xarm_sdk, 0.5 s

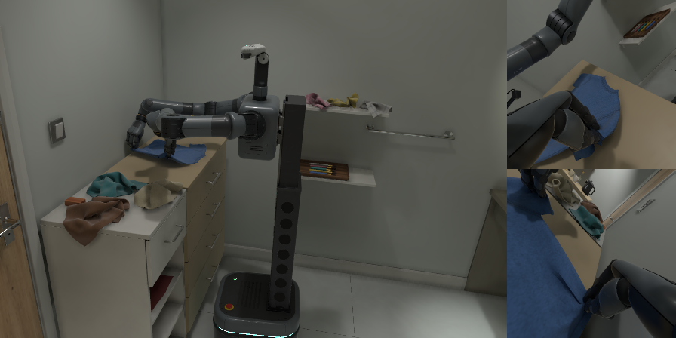R 718 -187 1001, 19 0 -98, 18 98 4, 0, tips 14 38 124, 23 46 123, 6 51 125, -13 48 121. L 487 -54 1028, 1 0 -100, 21 98 0, 0, tips 16 -38 124, 24 -53 125, 6 -52 125, -13 -47 121. Base. Camera -64 1776 1735, 7 -92 -38, -99 -9 5
right.set_servo_cartesian([718.1, -187.2, 1001.5, 177.7, 10.6, 169.4])
right.set_gripper_position(0)
right.move_thumb(14.4, 37.8, 124.4)
right.move_index(23.4, 46.1, 123.3)
right.move_middle(5.6, 50.8, 125.1)
right.move_ring(-12.6, 47.6, 121.3)
left.set_servo_cartesian([487.4, -54.4, 1028.5, 179.8, 0.3, 167.8])
left.set_gripper_position(0)
left.move_thumb(16.0, -37.7, 124.1)
left.move_index(24.0, -52.8, 125.2)
left.move_middle(5.6, -51.6, 125.3)
left.move_ring(-12.6, -47.5, 121.1)
base.move(0.0, 0.0, 0.0)

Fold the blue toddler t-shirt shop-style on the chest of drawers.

right.set_servo_cartesian([716.0, -187.8, 1020.4, 177.9, 10.6, 169.6])
right.move_thumb(19.5, 62.4, 114.9)
right.move_index(22.7, 36.2, 118.8)
right.move_middle(5.6, 43.6, 121.6)
right.move_ring(-13.1, 47.5, 121.3)
left.set_servo_cartesian([485.2, -61.4, 1059.6, 179.8, 0.2, 168.3])
left.move_thumb(19.0, -60.5, 115.3)
left.move_index(22.9, -41.1, 120.3)
left.move_middle(5.6, -43.9, 121.8)
left.move_ring(-13.0, -47.2, 121.0)
base.move(0.1, 0.0, 0.0)
